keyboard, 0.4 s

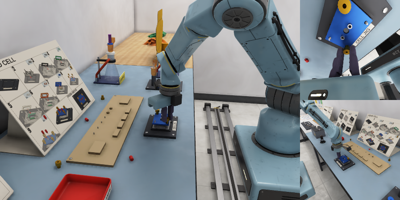R 68 400 775, 0 100 1, 79 0 61, 15. Base. Camera 459, 0 40 92, 100 -1 0

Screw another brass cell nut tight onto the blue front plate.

> d1 z15
